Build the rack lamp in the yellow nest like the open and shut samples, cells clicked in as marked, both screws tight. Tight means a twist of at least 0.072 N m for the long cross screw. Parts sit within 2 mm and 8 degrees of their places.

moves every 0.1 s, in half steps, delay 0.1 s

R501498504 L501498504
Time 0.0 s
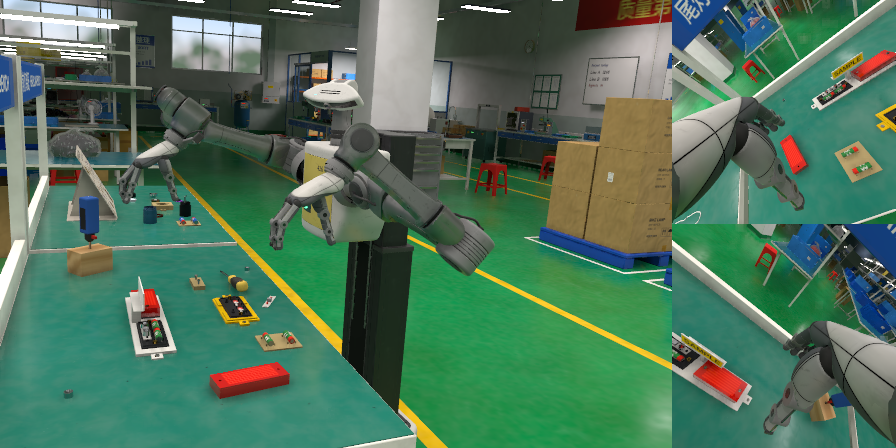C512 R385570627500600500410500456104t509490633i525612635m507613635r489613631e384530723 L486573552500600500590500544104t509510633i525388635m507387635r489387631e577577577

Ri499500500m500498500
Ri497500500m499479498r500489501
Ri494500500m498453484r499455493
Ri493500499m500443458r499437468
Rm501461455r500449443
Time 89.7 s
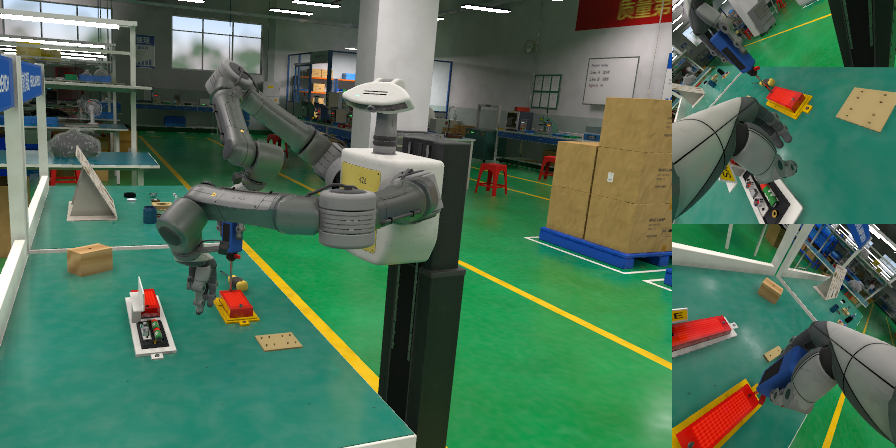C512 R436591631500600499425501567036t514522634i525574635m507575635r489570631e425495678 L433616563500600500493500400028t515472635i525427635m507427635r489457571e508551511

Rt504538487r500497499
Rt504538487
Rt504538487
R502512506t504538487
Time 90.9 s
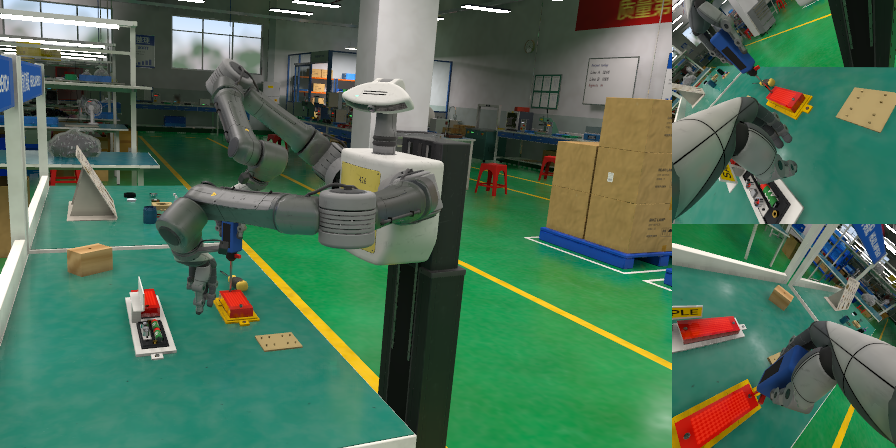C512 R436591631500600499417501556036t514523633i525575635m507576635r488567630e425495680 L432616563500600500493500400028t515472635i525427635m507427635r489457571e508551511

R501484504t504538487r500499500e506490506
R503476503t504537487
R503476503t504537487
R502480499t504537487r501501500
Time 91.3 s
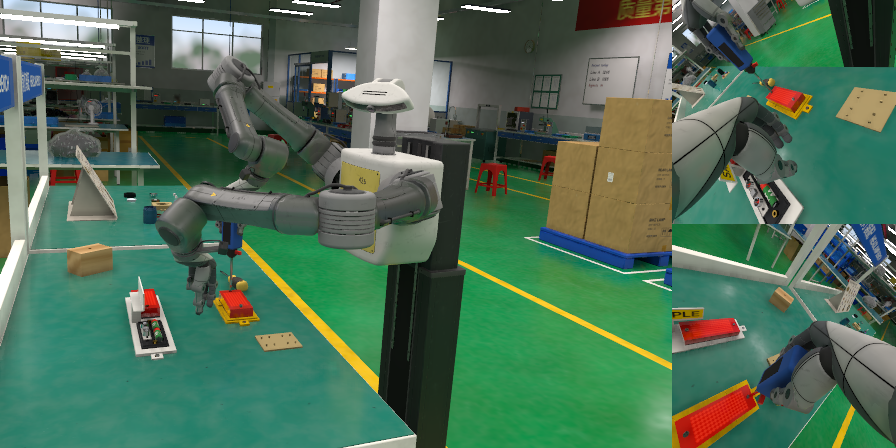C512 R436588631500600499416501555036t514523633i526575635m507576635r488567631e426493681 L432616563500600500493500400028t515472635i525427635m507427635r489457571e508551511

R509482482t504537487
R517484463t504537487r501500500
R529486437499500498500t504537487r500498499
R535488418t504537487
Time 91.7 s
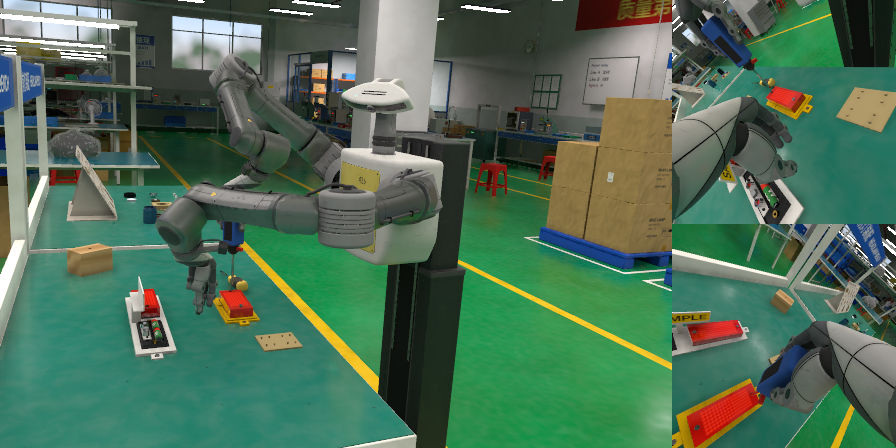C512 R438585626501600499416501555036t514523633i526575635m507576635r488568631e428491679 L432616563500600500493500400028t515472635i525427635m507427635r489457571e508551511

R537490411t504537487r500499499e529508418
R535492418t504537487e531508424
R529494437497500499500t504537487r501498499e525510443
R521496457t503537487r501497499
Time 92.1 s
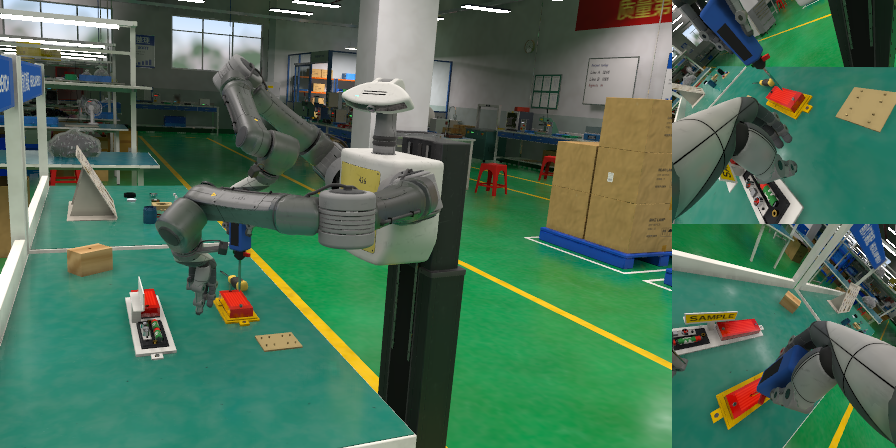C512 R445583608501600500417501555036t514523633i526575635m507576635r488568630e433493663 L432616563500600500493500400028t515472635i525427635m507427635r489457571e508551511

R510500480t503537487
R504504494t503537487
R501504502t503537487r500498500
R501500504t503537487
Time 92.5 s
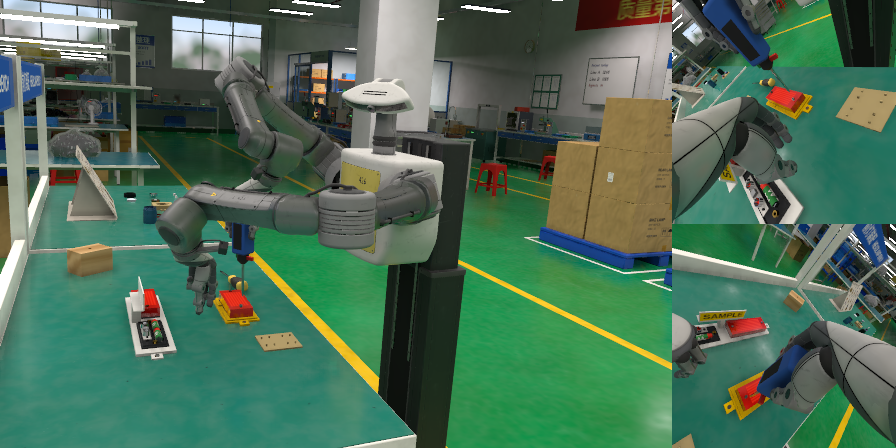C512 R447584603502600499417502555036t514523633i526575635m507576635r488567630e436494658 L432616563500600500493500400028t515472635i525427635m507427635r489457571e508551511

Rt503537487r500499500
Rt503537487r501501500
R501498504t503537487r501502500
R499508503t503537487r501500500
R498518501t503537487r500498499
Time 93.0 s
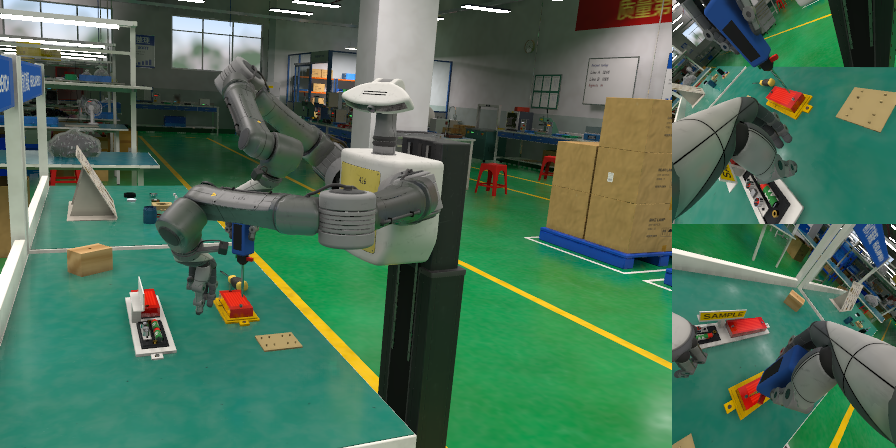C512 R447584603502600499417502555036t514523633i526575635m507576635r488568631e436494658 L432616563500600500493500400028t515472635i525427635m507427635r489457571e508551511

R498520501t503537487m499487495
R501514502t503537487i497477492r500499499
R501508504t503537487
R501504504t503537487r501498499
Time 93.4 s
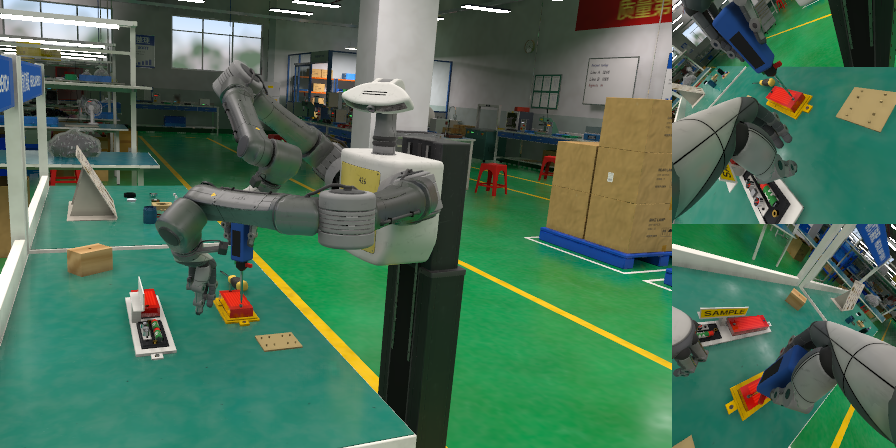C512 R446589603502600499417502555036t514523633i526575635m507576635r488567630e435497656 L432616563500600500493500400028t515472635i525427635m507427635r489457571e508551511

R501502504t503537487r501497499
Rt503537487
Rt503537487
Rt503537487m499488496r500498500
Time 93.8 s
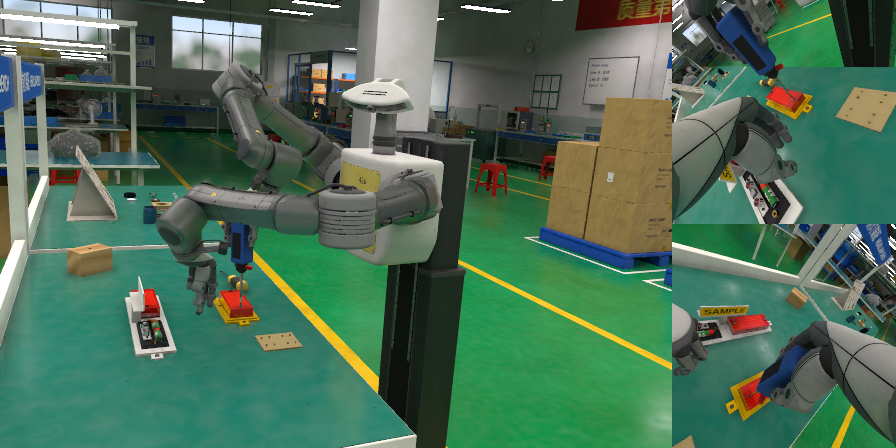C512 R447590603502600499417502555036t514523633i526575635m507576635r488567631e435497656 L432616563500600500493500400028t515472635i525427635m507427635r489457571e508551511

Rt503537487
R501502504t503537487r500499500
R501506502t503537487r501501500
R501508502t503537487
R501512502t503537487
Rt503537487r500498499
R501512504t503537487
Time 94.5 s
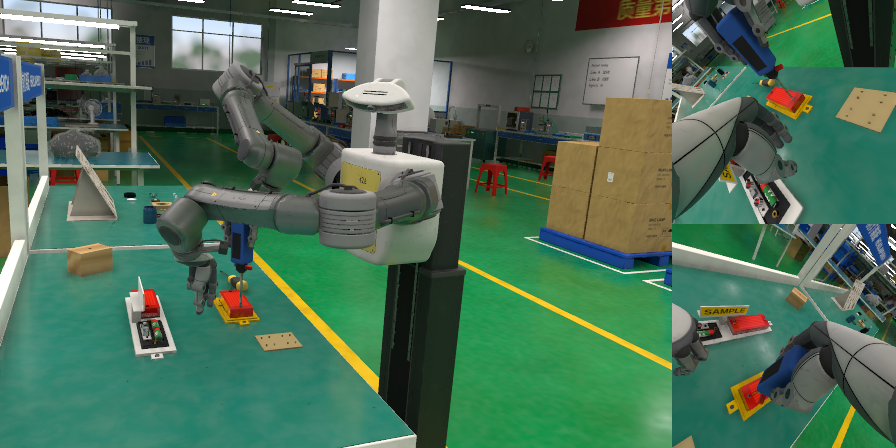C512 R447590603502600498417502555036t514523633i526575635m507576635r489567631e434498655 L433616563500600500493500400028t515472635i525427635m507427635r489457571e508551511

Rt503537487
Rt503537487
Rt503537487
R501512502t503537487
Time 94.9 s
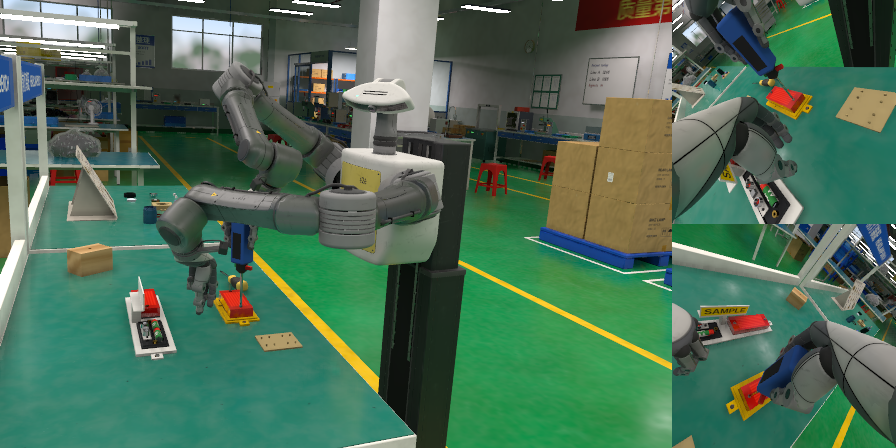C512 R447590603502600498417502555036t514523633i526574635m507575635r488567630e434498655 L433616563500600500493500400028t515472635i525427635m507427635r489457571e508551511

Rt503537487
R501512504t503537487r501498500
Rt503537487
R501512504t503537487r501499500
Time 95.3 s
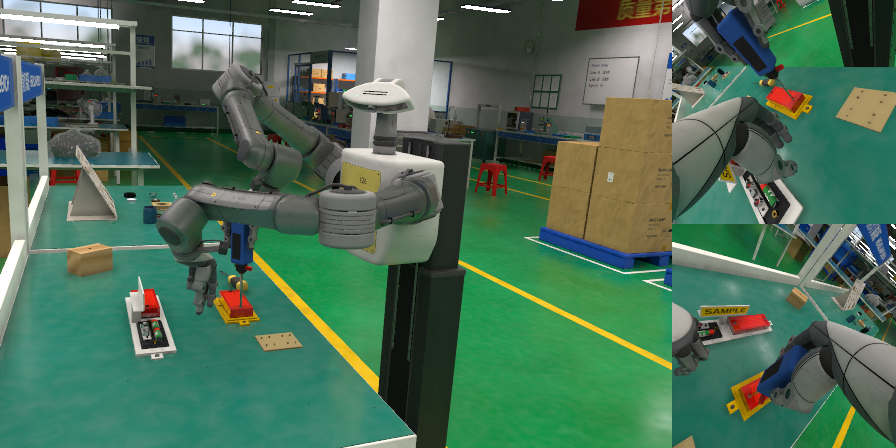C512 R447590603502600498417502555036t514523633i526574635m507575635r488567630e434498655 L433616563500600500493500400028t515472635i525427635m507427635r489457571e508551511

Rt503537487r500501500
Rt503537487
R501512504t503537487r500499500
R501512504t503537487r501497499
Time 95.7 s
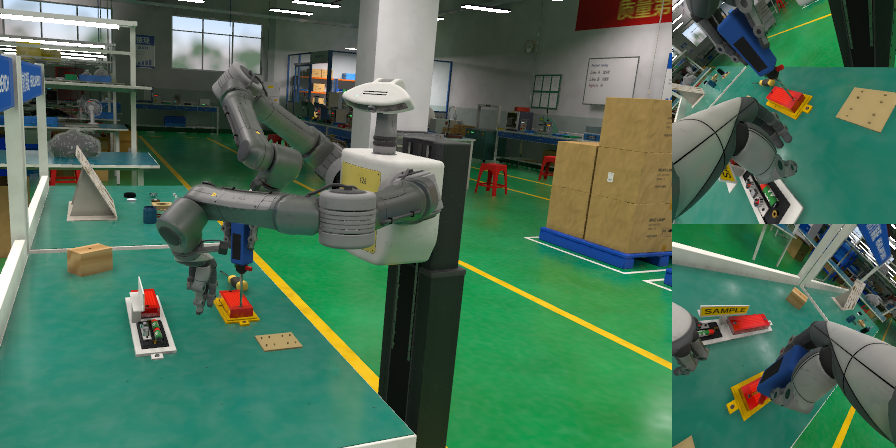C512 R447591603502600498417502555036t514523633i526574635m507576635r488567630e434498655 L433616563500600500493500400028t515472635i525427635m507427635r489457571e508551511

R501512504t503537487r501498499
Rt503537487r500499500
Rt503537487r500499500
R501512504t503537487
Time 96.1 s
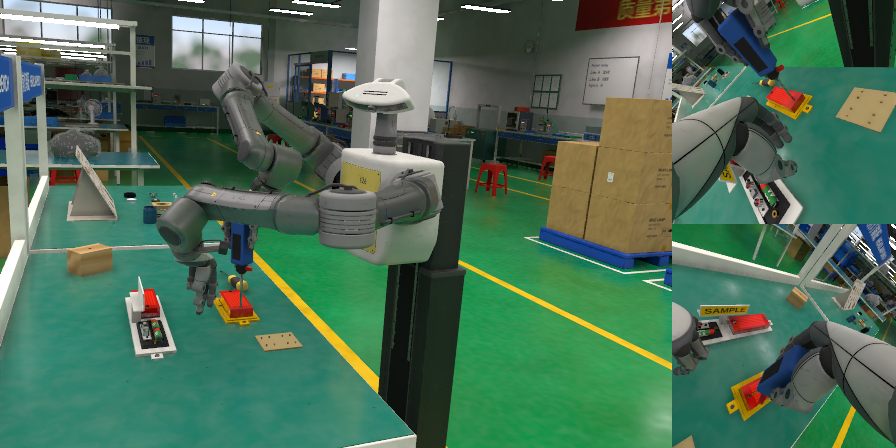C512 R447591603502600498417502555036t514523633i526574635m507575635r488567630e434498655 L433616563500600500493500400028t515472635i525427635m507427635r489457571e508551511

Rt503537487
R501512504t503537487
R501512502t503537487
Rt503537487
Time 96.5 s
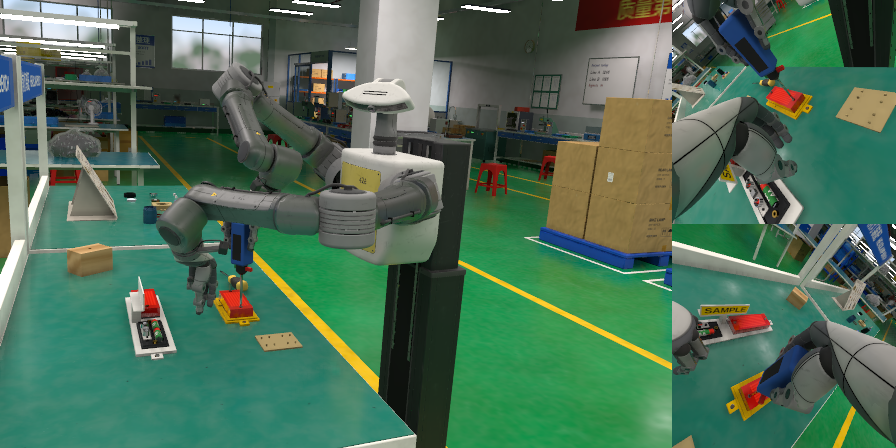C512 R447591603502600498416502555036t514523633i526574635m507576635r488567630e434498655 L433616563500600500493500400028t515472635i525427635m507427635r489457571e508551511

Rt503537488
Rt503537488i496478493
Rt503537488
Rt503537487
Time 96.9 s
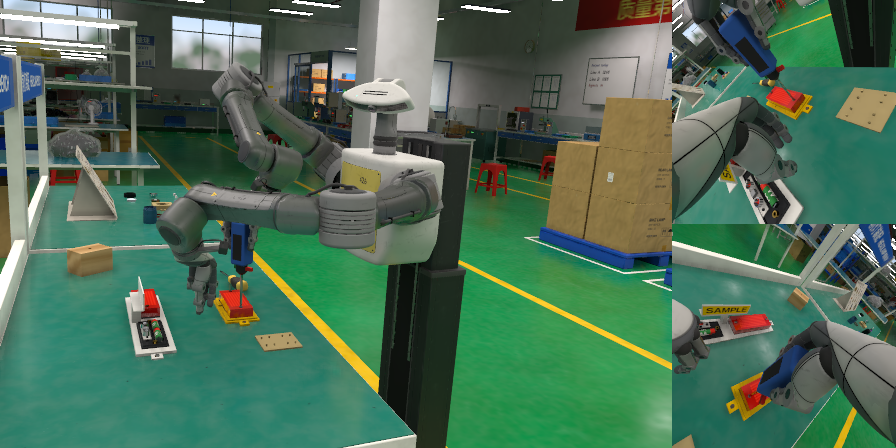C512 R447591603502600498416502554036t514523634i526574635m508576635r488567630e434498655 L433616563500600500493500400028t515472635i525427635m507427635r489457571e508551511

R501512504502504499500t503537487
Rt503537487
Rt503537488
R501506504500504500500t503537488
R501502504500500500500t503537488
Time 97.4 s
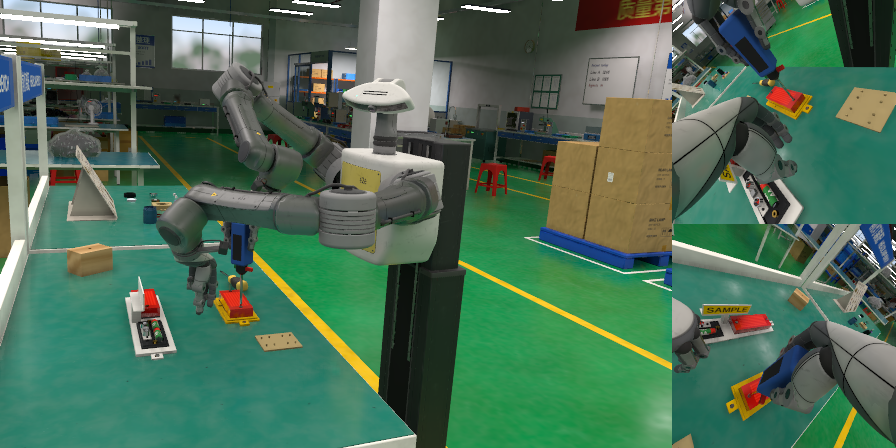C512 R447591603502600499415502553036t514523634i526574635m507576635r488567630e434498655 L433616563500600500493500400028t515472635i525427635m507427635r489457571e508551511

R501502504500494500500t503537487
R501502504500488500500t503537487r501500500
R501502504500484500500t503537487i497477492
R501502504500484500500t503537487m500488496r500501500
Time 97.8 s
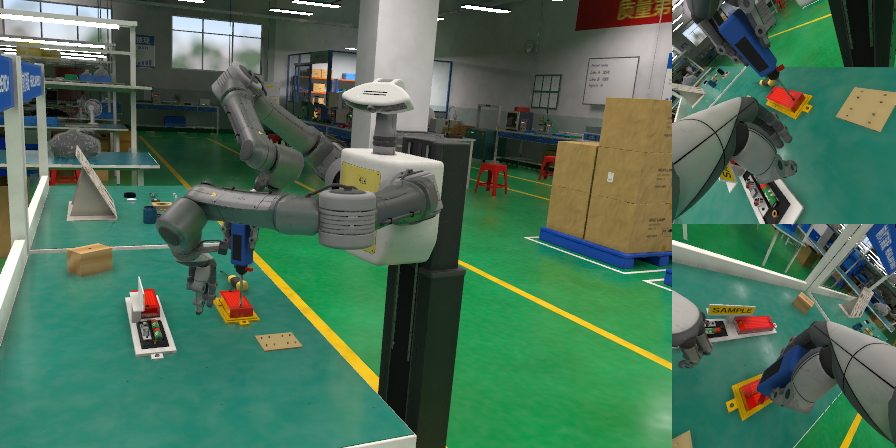C512 R447591603502600499412502547036t514523633i525575635m507576635r488566630e434498656 L432616563500600500493500400028t515472635i525427635m507427635r489457571e508551511

R501498502500490500500t503537487r500501500
R501492502t503537487
R501484504t503537487r501500500
R503476503t503537487
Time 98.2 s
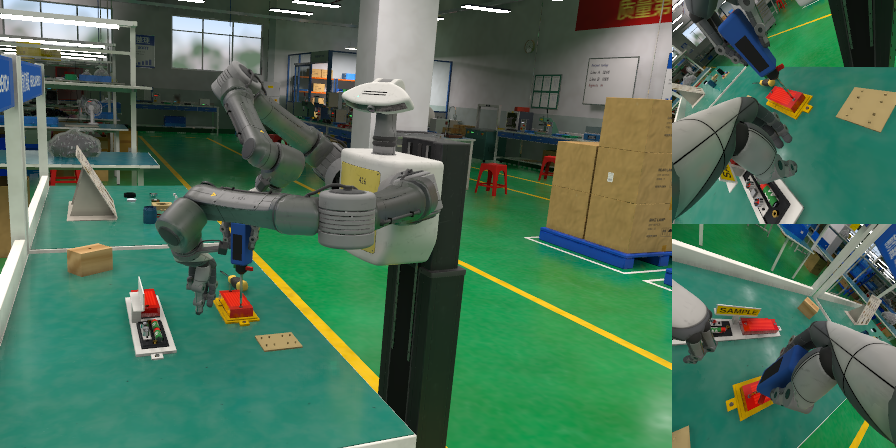C512 R446590603502600499409502541036t514523633i526575635m508576635r488567630e434497657 L432616563500600500493500400028t515472635i525427635m507427635r489457571e508551511

R503476503t503537487
R498480505t503537487
R475482519t503537487e490492527
R450482534500502500500t503537487e478492548
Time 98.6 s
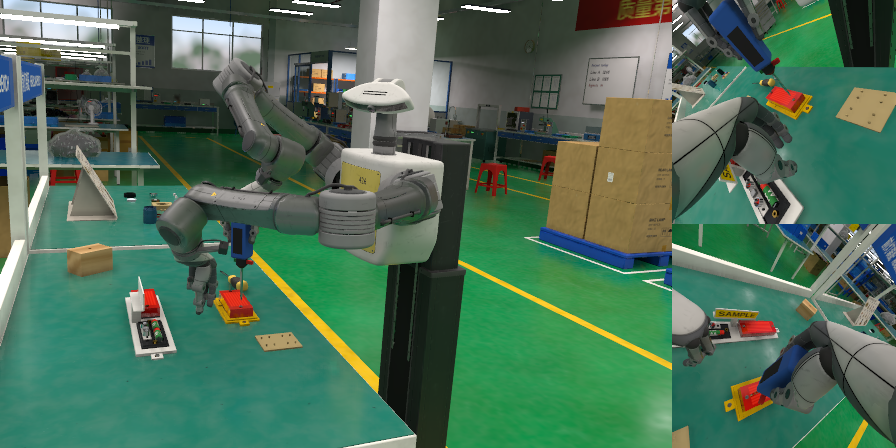C512 R446586603502600499409502541036t514523633i526575635m508576635r489567630e434495659 L433616563500600500493500400028t515472635i525427635m507427635r489457571e508551511

R421486554500504500500t503537487e465496571
R402490565500504500500t503537487e458504586
R394490572500504500500t503537487e458508595
R392490573500506500500t503537487e465510595
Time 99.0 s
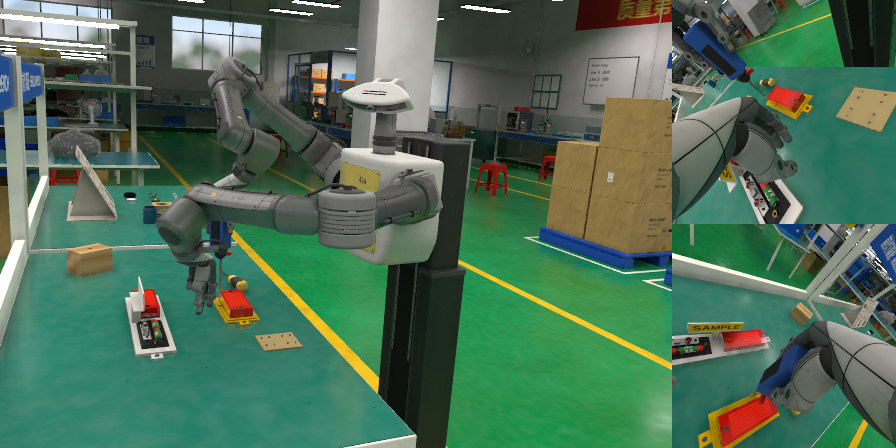C512 R429584614503600499410503543036t514523633i526575635m508576635r489567630e428494673 L432616563500600500493500400028t515472635i525427635m507427635r489457571e508551511

R392490573501506502500t503537487
R391490571501506502500t503537488
R394490572501504502500t503537488
R392490573499504503500t504537487
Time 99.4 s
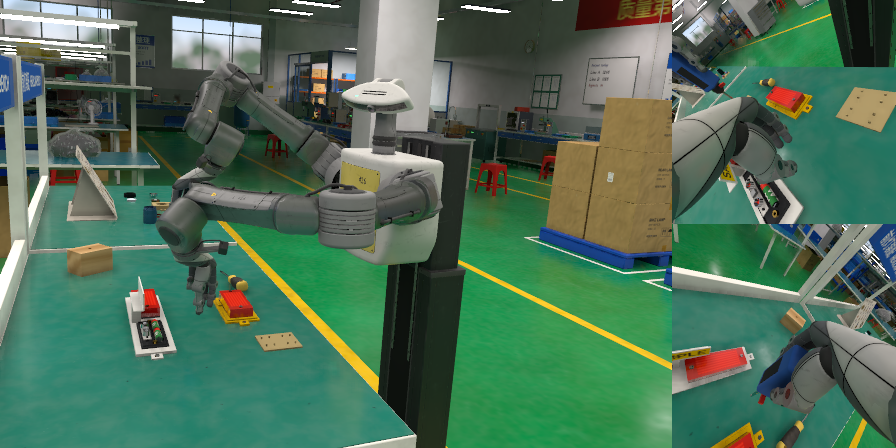C512 R406583628503600499412503547036t514523634i526575635m508576635r489567630e422496693 L432616563500600500493500400028t515472635i525427635m507427635r489457571e508551511

R393490570499506503500t504537487e490516571
R391490571501506502500t504537487e494518561
R393490570501504502500t504537487e493520555
R391490571499504503500t504537487e492522551
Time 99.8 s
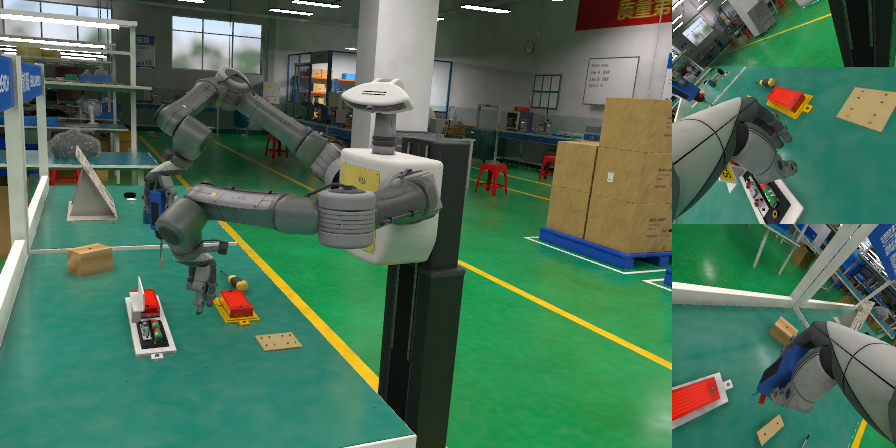C512 R383582643502600499413503550036t514523634i526575635m508576635r489567630e419499709 L432616563500600500493500400028t515472635i525427635m507427635r489457571e508551511

R393490570499506503500t504537487
R393488570499506503500t504537487
R392488569501506502500t504537487
R392488569t504537488
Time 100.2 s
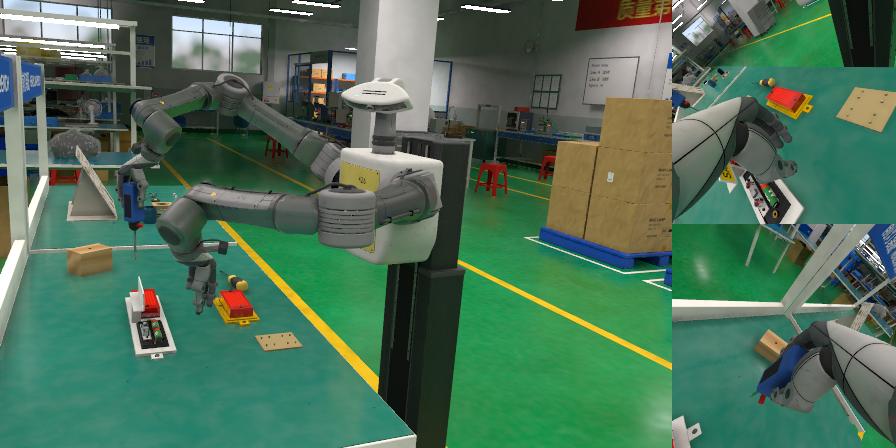C512 R360580658502600498415503553036t514523634i526575635m508576635r489567630e418504720 L432616563500600500493500400028t515472635i525427635m507427635r489457571e508551511

R392490569499504504500t504537488
R394490568499506504500t504537487
R396488565499506503500t504537487
R401488562499504503500t504537487
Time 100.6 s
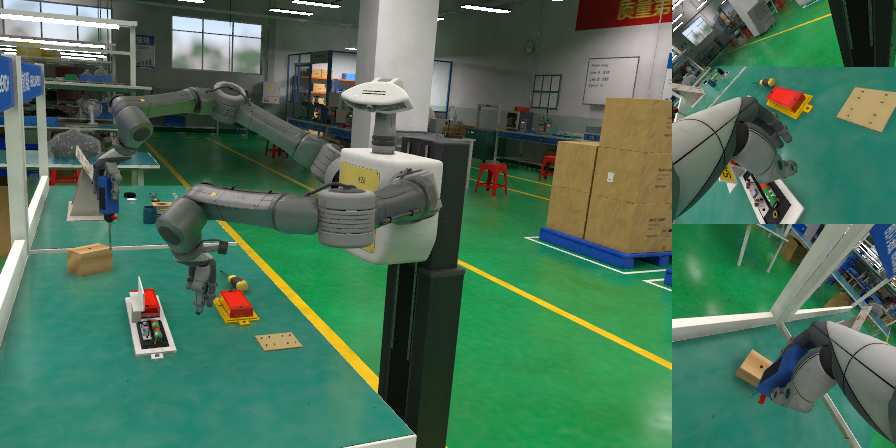C512 R337579673502600499417502556036t514523634i526575635m508576635r489567630e416510724 L432616563500600500493500400028t515472635i525427635m507427635r489457571e508551511

R421490548499504504500t504537487
R444492534t504537487
R473496514t504537487
R492502501t504537487
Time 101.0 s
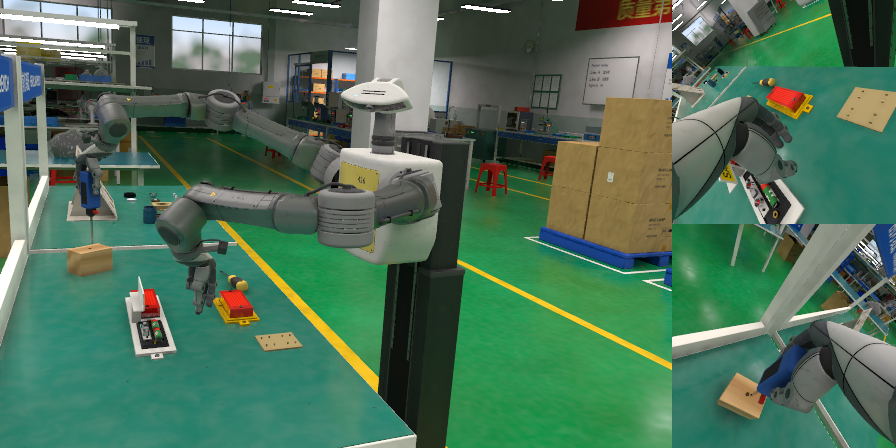C512 R322578683501600498419502558036t514523634i526575635m508576635r489567630e413515722 L432616563500600500493500400028t515472635i525427635m507427635r489457571e508551511

R502500495501500502500t504537487
Rt504537488
Rt504537488m499488497
Rt504537487
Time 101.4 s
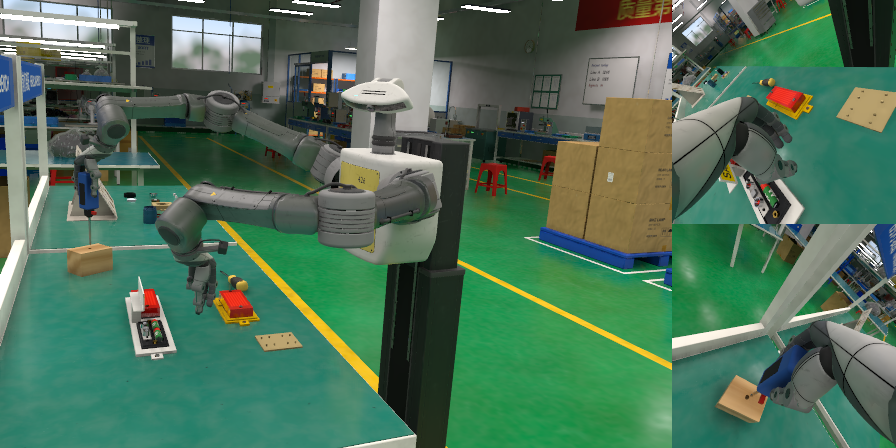C512 R321579682501600499419501558036t514523634i526575635m508576635r489567630e412516721 L432616563500600500493500400028t515472635i525427635m507427635r489457571e508551511

R504496499t504537487
Rt504537487
R506496498t504537487
R507494496t504537487
Rt504537487
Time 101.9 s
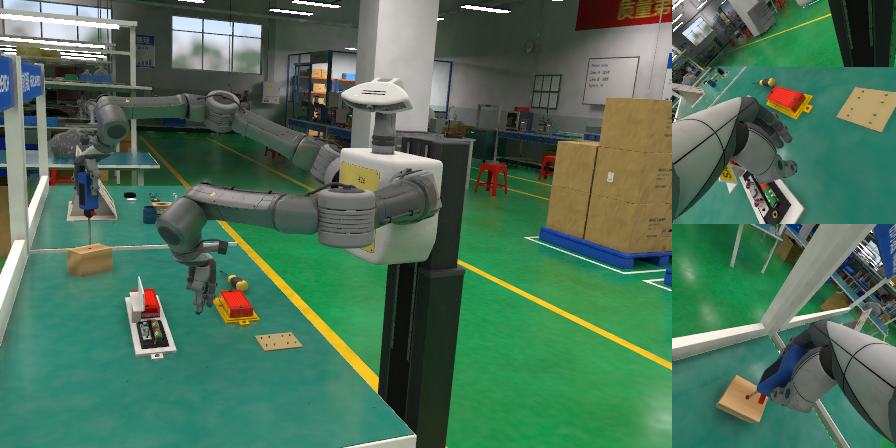C512 R321579682501600498419501558036t514523634i526575635m508576635r489567630e412516721 L432616563500600500493500400028t515472635i525427635m507427635r489457571e508551511

Rt504537487
Rt504537487
Rt504537487
R504498499t504537487m499487496
R502506499497500499500t504537487
R503514501t504537487e494510489
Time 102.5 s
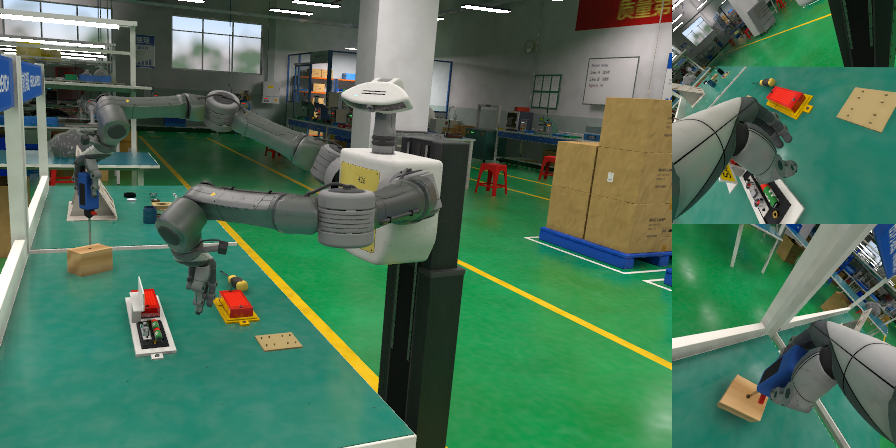C512 R322579682501600498419501558036t514523634i526575635m508576635r489567630e412516721 L432616563500600500493500400028t515472635i525427635m507427635r489457571e508551511

R503522501t504537487e494510489
R503528501t504537487
R504540499t504537487
R504548501t504537487
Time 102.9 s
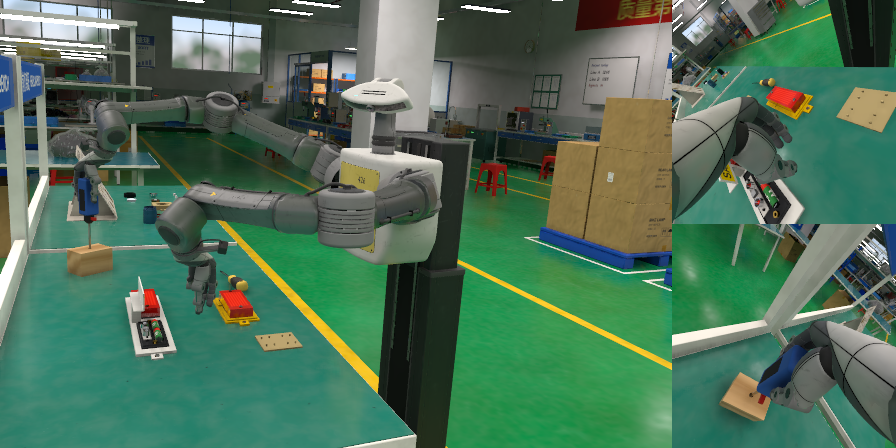C512 R321584682501600497419503558036t514523634i526575635m508576635r489567630e412518721 L432616563500600500493500400028t515472635i525427635m507427635r489457571e508551511

R503548501t504537487
R503540501t504537487
R504528499t504537487
R504514499t505537487
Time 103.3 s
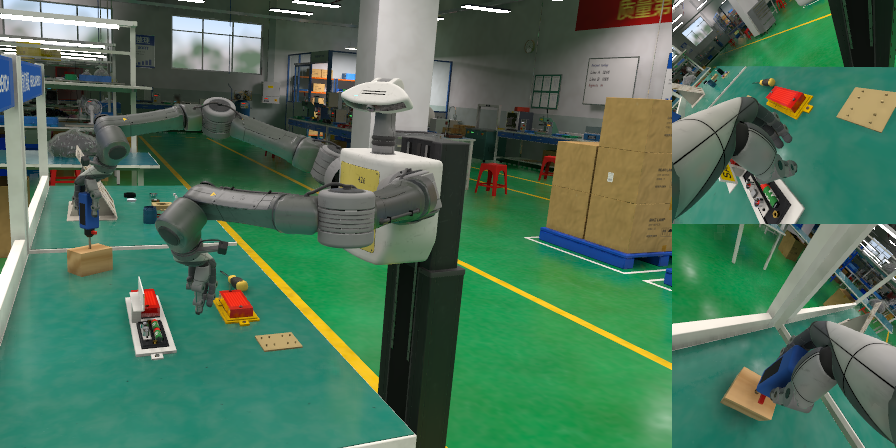C512 R321595682501600497419502558036t514523634i526575635m508576635r489567630e410522721 L432616563500600500493500400028t515472635i525427635m507427635r489457571e508551511

R504504501t505537487
Rt505537487
Rt505537487
Rt505537487
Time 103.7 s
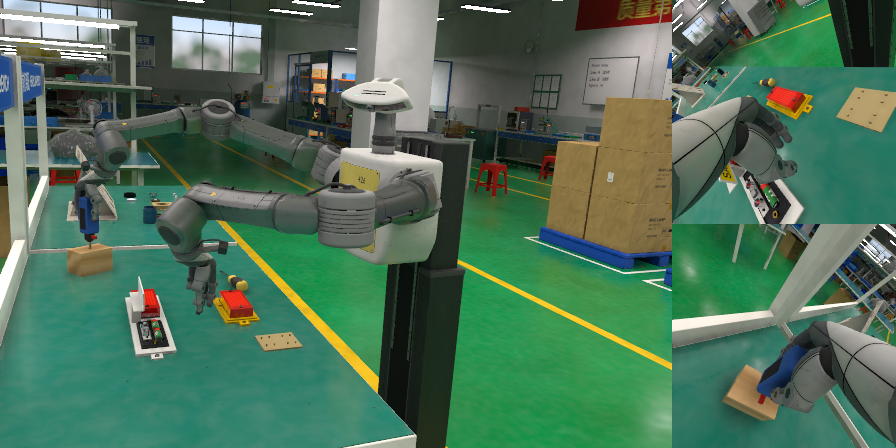C512 R321597682501600497419502558036t514523634i526575635m508576635r489567630e410523720 L432616563500600500493500400028t515472635i525427635m507427635r489457571e508551511

Rt503523494i498485496m499492498
Rt500504500i500497500m500499500
Rt500499500i500501500m500501500r500501500
hold
Ri499501500m500501500r500502500
Rt500500499r500502500
R504486501t499497500i500504500m500504500r500505500
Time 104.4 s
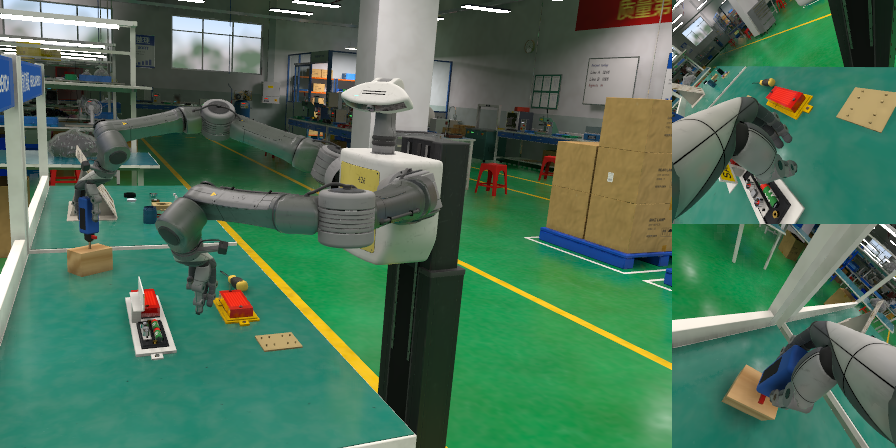C512 R321597682501600497419502558040t514521634i526577636m508578635r489568631e410523720 L432616563500600500493500400028t515472635i525427635m507427635r489457571e508551511

R504458501t499493500i500508500m499508500r500508500
R504426501t499492500i500510499m499510499r500515501
R504400501t499492500i499510500m499510500r500515501
R518394498t499493500i499509500m499509500r500516501
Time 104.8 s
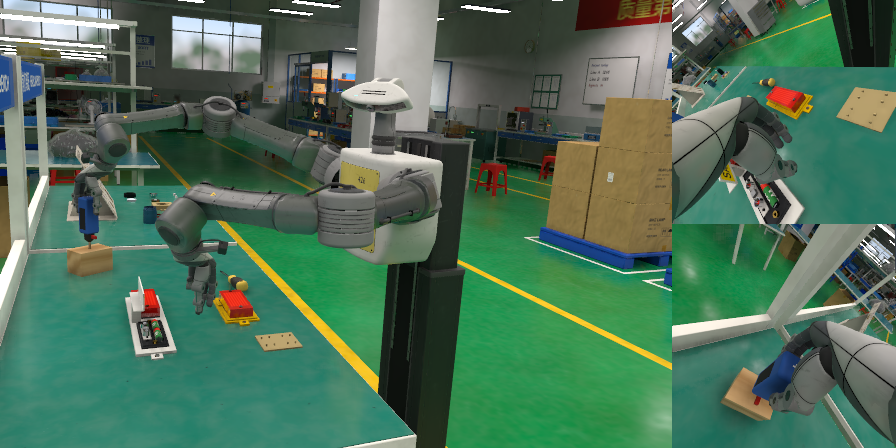C512 R321590682501600497419502558054t513515634i526585636m507586635r489577631e411520721 L432616563500600500493500400028t515472635i525427635m507427635r489457571e508551511

R549410494m500505500r500511500
R573438492m500501500
R572464494
R554482496e516480516
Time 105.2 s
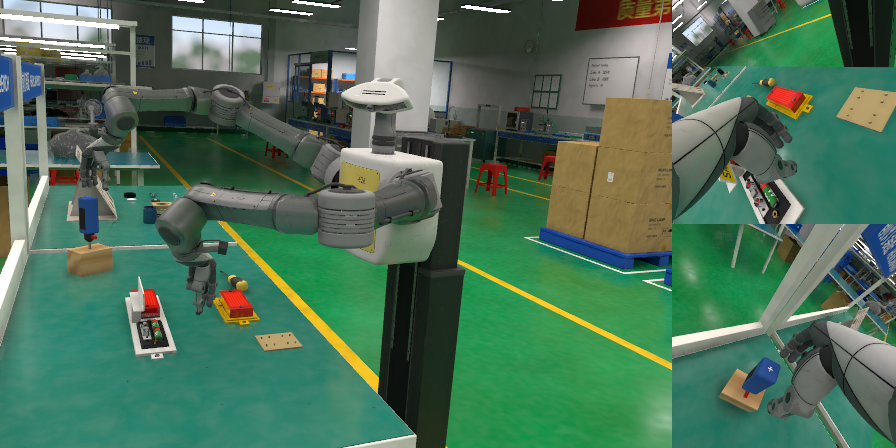C512 R330572681500600497419502558069t512509634i525594636m507594635r489594632e416511726 L432616563500600500493500400028t515472635i525427635m507427635r489457571e508551511

R527494499e507490502
R510498499
hold
hold
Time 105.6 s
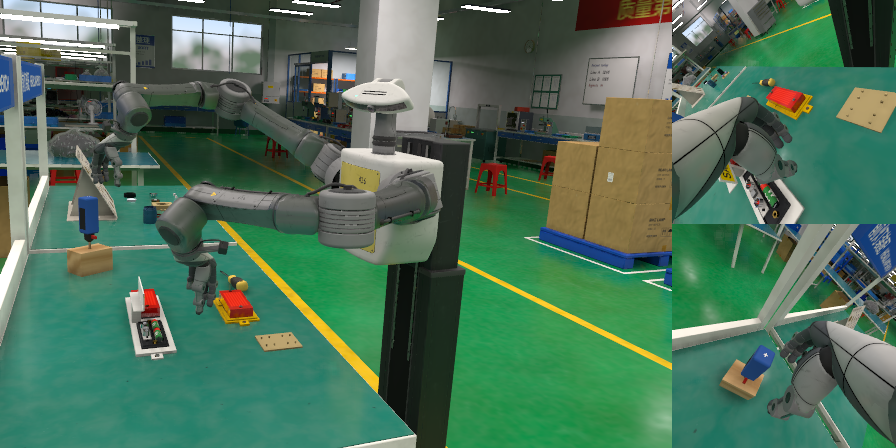C512 R336570680501600497419502558069t512508634i525594636m507593635r489594631e419507729 L432616563500600500493500400028t515472635i525427635m507427635r489457571e508551511

hold
hold
hold
hold
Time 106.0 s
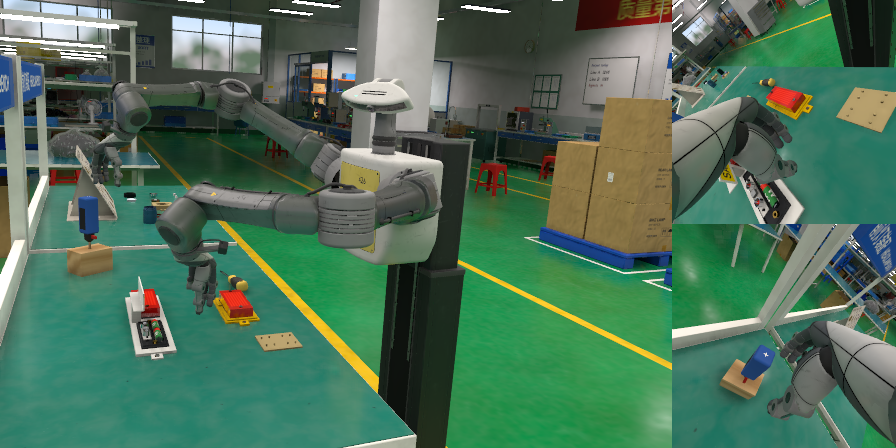C512 R336570680501600497419502558069t512508634i525594636m507593635r489594631e419507729 L432616563500600500493500400028t515472635i525427635m507427635r489457571e508551511

hold
hold
hold
hold
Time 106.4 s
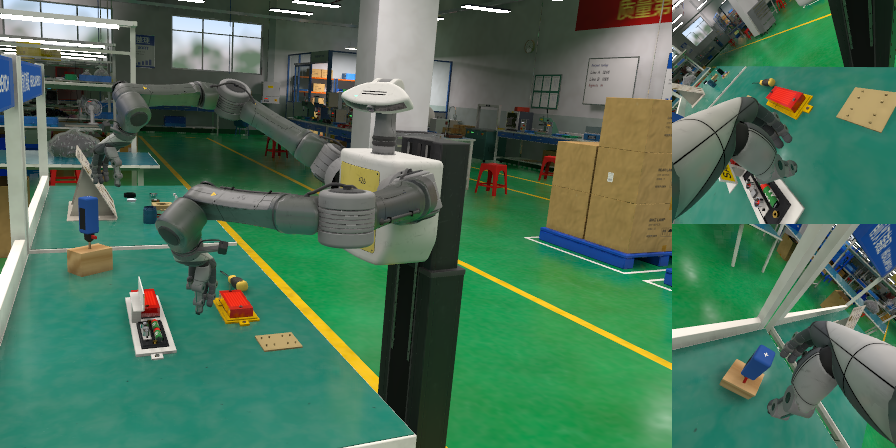C512 R336570680501600497419502558069t512508634i525594636m507593635r489594631e419507729 L432616563500600500493500400028t515472635i525427635m507427635r489457571e508551511

done
